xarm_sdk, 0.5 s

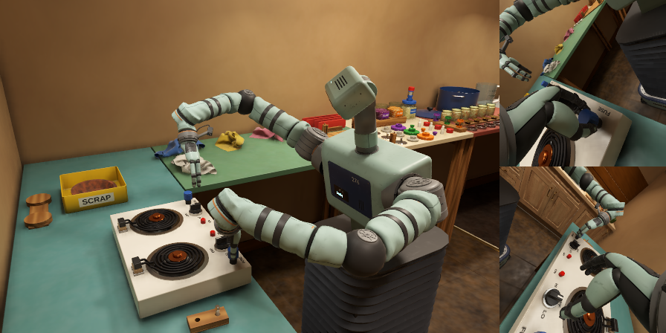R 527 -265 184, 0 1 -100, 25 97 1, 70, tips 12 -2 105, 20 81 106, 6 80 105. L 534 33 97, 0 0 -100, 37 93 0, 20, tips 13 -23 105, 20 -56 106, 5 -56 105. Base. Camera 872 780 663, -42 -82 -37, -89 45 1
right.set_servo_cartesian([527.4, -265.0, 184.0, 179.6, -0.1, 165.3])
right.set_gripper_position(743)
right.move_thumb(12.4, -2.4, 104.6)
right.move_index(20.3, 80.8, 105.7)
right.move_middle(5.5, 80.5, 105.0)
left.set_servo_cartesian([534.4, 32.9, 97.5, 179.9, 0.0, 158.0])
left.set_gripper_position(210)
left.move_thumb(13.4, -23.4, 104.6)
left.move_index(20.4, -56.1, 105.7)
left.move_middle(5.4, -55.7, 105.2)
base.move(0.0, 0.0, 0.0)

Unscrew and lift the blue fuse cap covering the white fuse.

right.set_servo_cartesian([527.1, -264.5, 184.3, 179.7, -0.1, 165.3])
right.move_thumb(12.5, -2.8, 104.2)
right.move_middle(5.6, 80.3, 105.0)
left.set_servo_cartesian([534.1, 34.0, 97.9, 179.9, 0.2, 198.2])
left.set_gripper_position(40)
left.move_thumb(16.4, -52.5, 91.2)
left.move_index(17.7, -39.0, 99.1)
left.move_middle(4.3, -41.6, 98.7)
